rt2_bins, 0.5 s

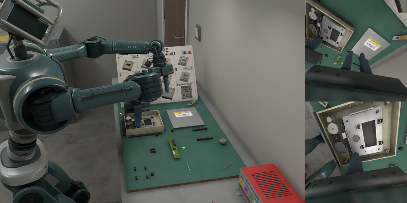R 428 -47 59, 0 0 -100, 94 -35 0, 0. L 599 6 158, 0 -30 -95, 100 0 0, 22. Base. Camera -37 -1064 762, 42 78 -47, 87 -49 -3

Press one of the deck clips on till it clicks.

0 128 128 126 128 128 128 254 128 128 128 128 128 128 205 128 128 128
